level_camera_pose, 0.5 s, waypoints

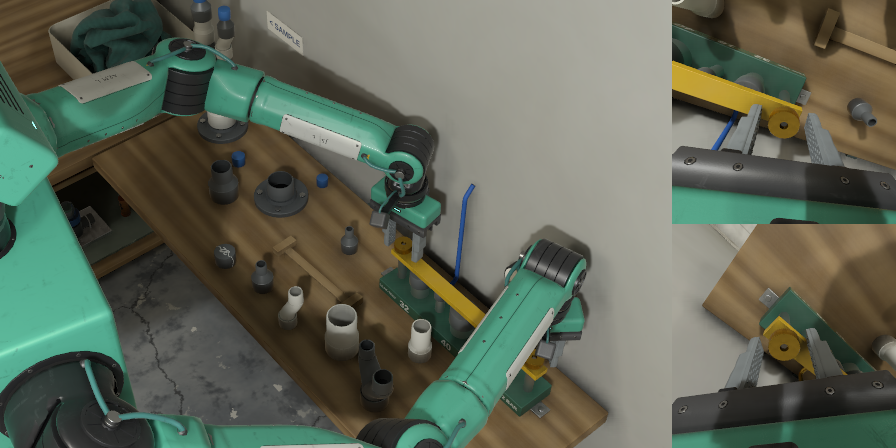R 290 1326 967, 0 100 1, -100 0 -3, 48. L 99 1326 1203, 0 100 -1, -76 1 65, 48. Base. Camera 2190, -1 73 69, 100 1 0
R572831492500600501400500497048 L525832551500600499424501565048 B500500500

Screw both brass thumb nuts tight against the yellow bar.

R572831492499600501458500409048 L525831551501600500408501460048 B500499499
